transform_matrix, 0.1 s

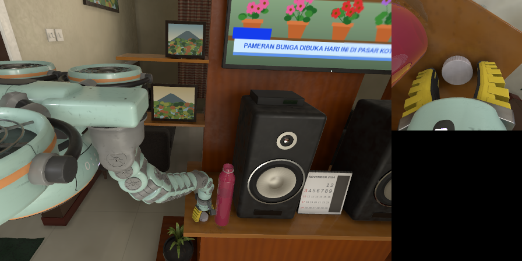R 505 274 14, 0 1 -100, -83 -56 0, 61. Camera 433 -477 844, 2 90 -43, 100 -1 4
matrix: 0.555 -0.832 -0.002 0.505 -0.832 -0.555 0.006 0.274 -0.006 -0.002 -1.000 0.014; gripper: 0.061

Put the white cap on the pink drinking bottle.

matrix: 0.557 -0.831 -0.002 0.505 -0.831 -0.557 0.008 0.274 -0.008 -0.003 -1.000 0.015; gripper: 0.023
